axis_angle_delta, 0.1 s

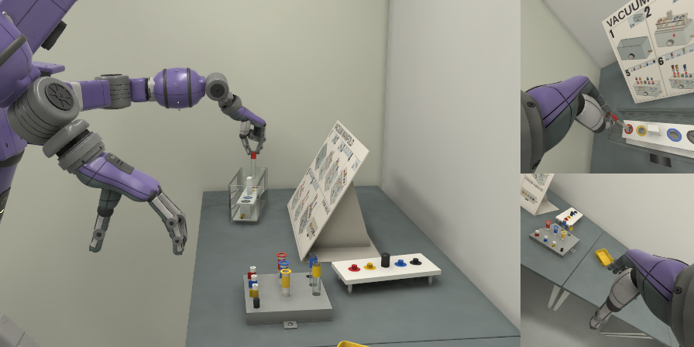R 362 -323 240, 0 0 -100, 100 0 0, 96, tips 15 -12 123, 21 106 124, 4 106 125, -13 107 122. L 569 552 176, 0 0 -100, -94 -35 0, 3, tips 15 -34 124, 16 -59 125, 7 -45 63, -10 -42 56. Base. Camera 498 -1072 537, 5 96 -26, 100 -6 -2

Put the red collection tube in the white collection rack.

right position: 0.0 0.0 0.0
left position: 0.0 0.0 -2.0; rotation: 0.00 0.00 -1.00 0.5; gripper: 0.0; thumb: 0.1 -0.8 -0.2; index: 0.1 0.9 -0.3; middle: 0.0 0.0 0.0; ring: 0.0 0.0 0.0
base: 0.0 0.0 0.0
